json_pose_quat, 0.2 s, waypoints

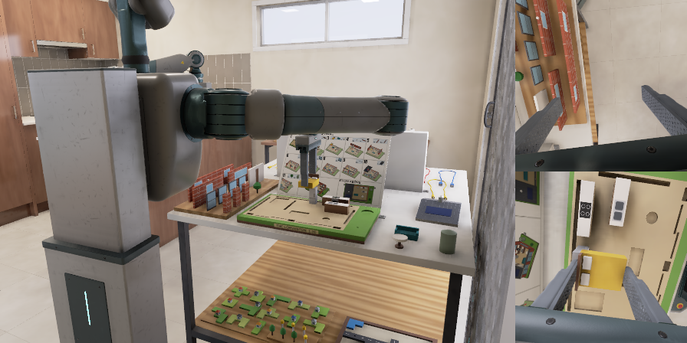R 555 -299 109, 0 -1 -100, -100 8 0, 69. L 693 234 283, 0 0 -100, 0 100 0, 128. Base. Camera -719 -655 478, 89 39 -25, 39 -92 -2
{"right": {"position": [0.555, -0.299, 0.109], "rotation": [0.004, 0.680, -0.733, 0.001], "gripper": 0.069}, "left": {"position": [0.693, 0.234, 0.283], "rotation": [0.001, 0.000, -1.000, -0.001], "gripper": 0.128}, "base": [0.000, 0.000, 0.000]}

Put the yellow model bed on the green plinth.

{"right": {"position": [0.568, -0.228, 0.092], "rotation": [0.000, 0.683, -0.731, 0.002], "gripper": 0.059}}
